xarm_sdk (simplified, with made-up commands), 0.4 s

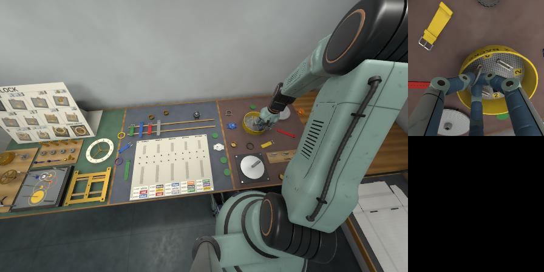R 402 -164 850, 1 0 -100, 87 50 0, 0, tips 0 -9 146, 6 5 144, -6 5 144. Base. Head -6 63. Camera 35 203 1510, 45 -5 -89, -11 -99 0
arm.set_servo_cartesian([402.4, -164.4, 849.8, 179.8, 0.4, 119.9])
arm.set_gripper_position(1)
arm.move_thumb(0.0, -9.3, 145.9)
arm.move_index(6.1, 4.7, 144.0)
arm.move_middle(-5.5, 4.8, 144.4)
base.move(0.0, 0.0, 0.0)
head.move(-6.0, 62.8)

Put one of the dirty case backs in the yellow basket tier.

arm.set_servo_cartesian([406.0, -164.9, 847.7, 179.8, 0.4, 119.9])
arm.set_gripper_position(0)
arm.move_thumb(0.0, 2.3, 139.8)
arm.move_index(-4.4, -3.2, 136.4)
arm.move_middle(4.4, -4.3, 137.4)
base.move(0.0, 0.2, 0.0)
